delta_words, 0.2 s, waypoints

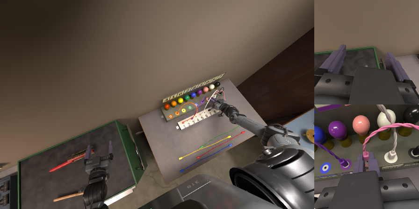R 473 890 405, -35 53 77, 91 0 41, 13. L -304 638 13, -27 40 87, 96 18 22, 94. Base. Head -25 68. Camera 1003, 0 93 37, 100 0 0

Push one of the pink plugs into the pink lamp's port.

R left 2 down 4 tipaway 0 close 13 L right 0 tipaway 0 E501500
